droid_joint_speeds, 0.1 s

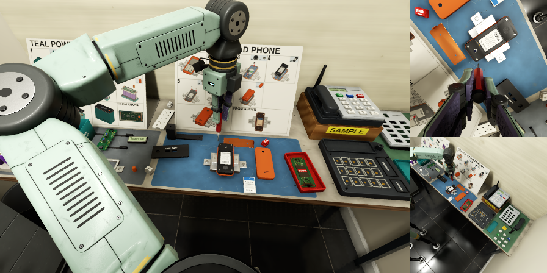R joints -56 113 77 105 65 96 -107, 683 -6 957, 0 0 -100, -82 58 0, 13. Torso joints 587. Base. Head 4 45. Camera 237 5 1319, 70 5 -71, 6 -100 0

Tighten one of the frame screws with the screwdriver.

[0.05, -0.17, -0.08, 0.06, 0.14, 0.06, -0.56, 1.00, 0.002, 0.000, 0.000, 0.00, 0.00, 0.00]
